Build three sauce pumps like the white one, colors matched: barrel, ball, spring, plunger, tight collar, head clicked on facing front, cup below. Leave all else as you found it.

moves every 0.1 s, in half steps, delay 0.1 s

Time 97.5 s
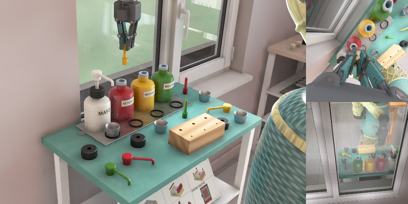C527 R486613583500600500593500463010e596534538

R559544575e536518539
R554540567e531518534
R539528551e524514525
R525516533e514510516
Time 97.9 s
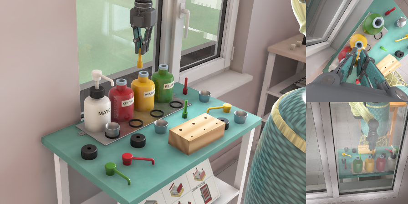C527 R498622599500600500593500463010e604538547

R510508513
hold
hold
hold
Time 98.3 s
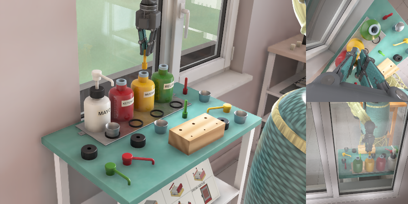C527 R502625604500600500593500463010e606540549

R498510500502500500500
R496520501
R498524500
R500524500
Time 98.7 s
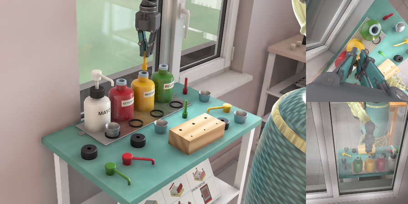C527 R501627604500600501593500463010e605540549

R500526500
R500530500
R500526500
R500524500
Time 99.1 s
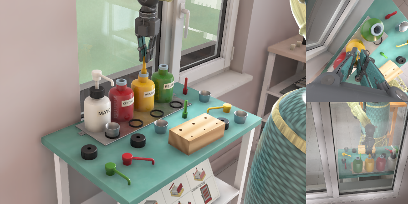C527 R501632604500600501593500463010e604541550

hold
hold
hold
R500504500500500498515
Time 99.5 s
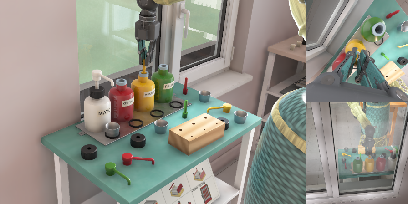C527 R501635604500600501593500463010e604542550

R500502500e501504506
R500490498
R502474498
R507466495
